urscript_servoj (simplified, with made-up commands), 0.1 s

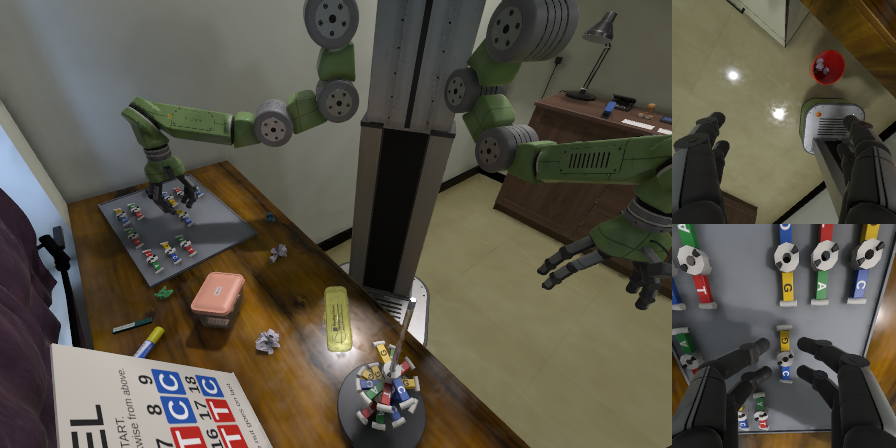R joints 68 -7 63 44 137 128 -82, 257 -598 50, 2 5 -100, -86 50 0, 30, tips 19 -23 146, 18 23 146, -18 23 146, -18 -23 146. L joints 35 -36 85 70 105 165 160, 358 389 156, 0 0 -100, 0 -100 0, 126, tips 18 74 147, 18 -74 147, -18 -74 147, -18 74 147. Torso joints 690. Base. Camera 840 27 579, -76 -19 -63, -27 96 3
right: servoj([1.1790, -0.1208, 1.0970, 0.7679, 2.3901, 2.2283, -1.4357])
right: rq_move(195)
right: set_thumb([0.019, -0.023, 0.146])
right: set_index([0.018, 0.023, 0.146])
right: set_middle([-0.018, 0.023, 0.146])
right: set_ring([-0.018, -0.023, 0.146])
left: servoj([0.6047, -0.6249, 1.4750, 1.2134, 1.8282, 2.8800, 2.7943])
left: rq_move(0)
left: set_thumb([0.018, 0.074, 0.147])
left: set_index([0.018, -0.074, 0.147])
left: set_middle([-0.018, -0.074, 0.147])
left: set_ring([-0.018, 0.074, 0.147])
set_torso([0.690])
set_base([0.000, 0.000, 0.0000])

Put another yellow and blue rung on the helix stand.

right: servoj([1.1812, -0.1238, 1.0818, 0.7766, 2.4041, 2.2080, -1.4300])
right: set_thumb([0.019, -0.023, 0.147])
right: set_middle([-0.018, 0.023, 0.147])
